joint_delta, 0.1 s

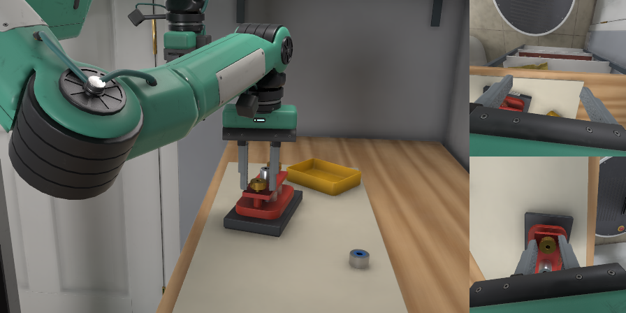R joints 52 20 -75 103 -125 98 157, 484 -14 85, 0 0 -100, -99 -16 0, 34. L joints 112 29 -135 144 73 -55 112, 313 150 181, 0 0 -100, 0 100 0, 110. Torso joints 727. Camera 621 -777 382, -21 93 -31, 97 23 1

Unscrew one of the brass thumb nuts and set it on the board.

R480494525499483518627500
